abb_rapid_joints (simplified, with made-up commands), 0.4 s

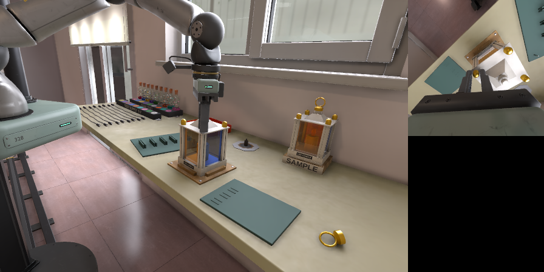R joints -54 56 -63 95 55 65 131, 577 127 889, 0 0 -100, -40 92 0, 19. Torso joints 498. Base. Camera 715 -400 1052, -23 91 -33, 96 26 5
MoveAbsJ [-53.8,56.5,-63.4,95.2,55.2,64.9,130.9], v10, fine, tool0;
g_MoveTo 18.7;
Set_torso [498.1];
Set_base [0.0,0.0,0.0];

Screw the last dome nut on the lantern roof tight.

MoveAbsJ [-52.8,54.8,-61.1,95.2,53.0,63.3,114.4], v30, fine, tool0;
Set_base [-0.1,0.1,0.0];
